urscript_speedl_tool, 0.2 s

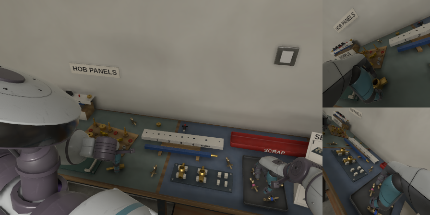R 371 857 655, -8 99 9, -19 -11 98, 28, tips 21 24 153, 22 91 155, 9 54 93. L -235 914 817, 0 100 2, 22 2 -98, 27, tips 22 -25 153, 22 -91 154, 9 -54 93. Base. Camera 954, -2 59 81, 100 3 0

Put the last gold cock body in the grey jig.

speedl(in_tool([0.000, 0.000, 0.000, 0.00, 0.00, 0.00]), a=5) # right
rq_move(196) # right
set_thumb([0.000, 0.000, 0.000]) # right
set_index([0.000, 0.000, 0.000]) # right
set_middle([0.000, 0.000, 0.000]) # right
speedl(in_tool([0.000, -0.002, 0.034, 0.00, 0.02, 0.02]), a=5) # left
rq_move(197) # left
set_thumb([0.000, 0.000, 0.000]) # left
set_index([0.000, 0.000, 0.000]) # left
set_middle([0.000, 0.000, 0.000]) # left
set_base([0.000, 0.000, 0.00])
